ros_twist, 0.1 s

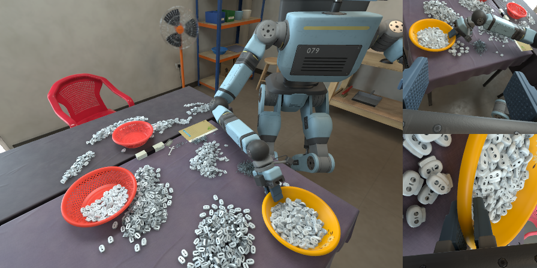R 719 -295 41, 56 38 -73, 60 42 68, 12. L 558 96 374, 24 -90 -35, -95 -30 10, 94. Camera 1162 -513 650, -79 -7 -61, -8 100 -1

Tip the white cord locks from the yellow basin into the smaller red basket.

right_twist: {linear: {x: 0.000, y: 0.000, z: 0.000}, angular: {x: 0.00, y: 0.00, z: 0.00}}
right_gripper: {position: 0.000}
left_twist: {linear: {x: 0.000, y: 0.000, z: 0.000}, angular: {x: 0.00, y: 0.00, z: 0.00}}
left_gripper: {position: 0.094}
